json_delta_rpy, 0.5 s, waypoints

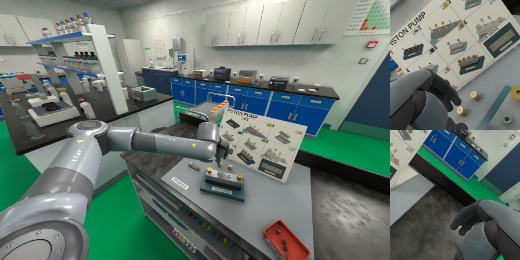R 488 -415 221, 0 1 -100, 97 -22 0, 56, tips 17 11 124, 27 83 125, 6 83 124, -16 83 121. L 606 107 141, 1 -1 -100, -98 22 -1, 29, tips 17 -24 123, 26 -70 125, 6 -70 124, -13 -40 67. Base. Camera 132 36 583, 78 34 -52, 40 -92 0

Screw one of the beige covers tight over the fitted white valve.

{"right": {"position": {"x": 0.5, "y": 0.1, "z": 0.2}, "thumb": {"thumb_x": 0.1, "thumb_y": 0.0, "thumb_z": 0.0}, "index": {"index_x": 0.2, "index_y": -0.2, "index_z": 0.0}, "middle": {"middle_x": 0.0, "middle_y": -0.2, "middle_z": 0.0}, "ring": {"ring_x": 0.4, "ring_y": 0.2, "ring_z": 0.0}}, "left": {"position": {"x": 71.0, "y": 12.0, "z": -58.3}, "rotation": {"roll": 1.1, "pitch": 4.2, "yaw": 2.8}, "thumb": {"thumb_x": 0.1, "thumb_y": -0.6, "thumb_z": 0.0}, "index": {"index_x": -0.2, "index_y": 0.2, "index_z": -0.1}, "middle": {"middle_x": 0.0, "middle_y": -0.1, "middle_z": 0.0}, "ring": {"ring_x": -0.2, "ring_y": 0.0, "ring_z": -0.5}}}
